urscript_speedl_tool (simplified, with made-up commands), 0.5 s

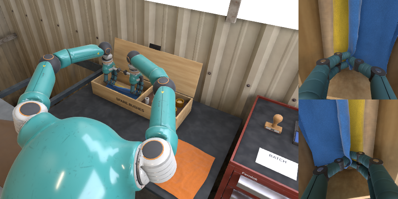R -53 738 993, 5 100 8, 54 -10 84, 0, tips 0 -6 143, 12 7 145, -12 7 146. L -213 740 1099, 5 99 9, -54 11 -84, 0, tips 0 8 143, 12 -3 146, -12 -5 144. Base. Camera 789, 1 62 78, 100 -2 0

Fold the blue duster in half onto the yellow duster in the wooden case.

right: speedl(in_tool([0.000, 0.023, 0.007, -0.02, 0.01, 0.00]), a=5)
right: rq_move(255)
right: set_thumb([0.000, 0.000, 0.000])
right: set_index([0.000, 0.000, 0.000])
right: set_middle([0.000, 0.000, 0.000])
left: speedl(in_tool([0.000, -0.031, 0.009, 0.01, 0.01, 0.00]), a=5)
left: rq_move(254)
left: set_thumb([0.000, 0.000, 0.000])
left: set_index([0.000, 0.000, 0.000])
left: set_middle([0.000, 0.000, 0.000])
set_base([0.000, 0.000, 0.000])
